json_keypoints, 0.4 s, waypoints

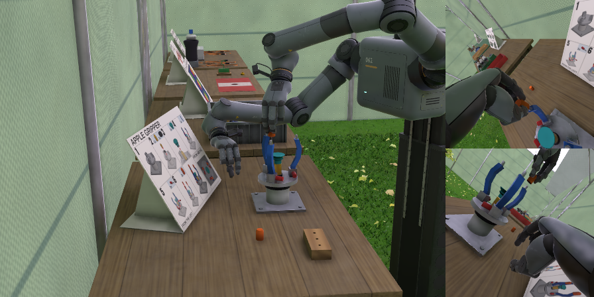R 639 -85 931, 9 49 -86, 15 85 50, 16, tips 16 24 123, 26 69 125, 6 44 75, -13 40 66. L 589 73 1109, 0 1 -100, -66 -75 -1, 11, tips 18 -33 123, 25 -60 124, 6 -61 124, -14 -43 56. Base. Camera 1336 1392 1510, -39 -87 -29, -91 42 -2
{"right": {"points": [628.1, -144.2, 1035.1, 636.7, -100.2, 922.4, 642.2, -69.5, 940.5], "thumb": [16.2, 23.8, 123.1], "index": [25.5, 69.0, 125.0], "middle": [5.6, 43.8, 74.5], "ring": [-13.1, 40.4, 66.3]}, "left": {"points": [588.9, 71.7, 1228.6, 579.2, 61.7, 1108.4, 599.6, 84.8, 1108.8], "thumb": [17.5, -33.1, 123.0], "index": [24.7, -60.4, 124.0], "middle": [5.6, -60.6, 123.8], "ring": [-13.6, -43.2, 56.0]}, "base": [0.0, 0.0, 0.000]}

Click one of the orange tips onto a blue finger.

{"right": {"points": [628.2, -144.2, 1035.0, 636.8, -100.0, 922.4, 642.2, -69.6, 940.3], "thumb": [16.3, 23.7, 123.1], "index": [25.8, 68.9, 124.7], "middle": [5.6, 43.8, 74.6], "ring": [-13.3, 40.4, 66.1]}, "left": {"points": [595.5, 76.8, 1220.9, 587.0, 67.9, 1101.2, 600.3, 82.9, 1100.8], "thumb": [20.8, -61.4, 110.6], "index": [23.7, -46.7, 118.6], "middle": [5.6, -46.0, 116.6], "ring": [-13.5, -43.3, 55.9]}}
